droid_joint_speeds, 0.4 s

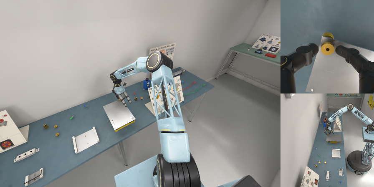R joints 23 60 43 83 -45 55 -171, 835 36 122, 0 1 -100, -92 -39 0, 33, tips 0 -29 176, 30 125 157, 0 27 178, -30 124 157. Torso joints 631. Base. Camera 16 169 928, 68 -30 -68, -40 -92 0

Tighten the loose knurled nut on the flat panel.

[0.00, 0.00, 0.00, 0.00, 0.00, 0.00, 0.00, 0.84, 0.000, 0.013, 0.000, 0.000, 0.000, 0.000, 0.000, -0.009, 0.001, 0.000, 0.000, 0.000, 0.000, 0.000, 0.000, 0.000]
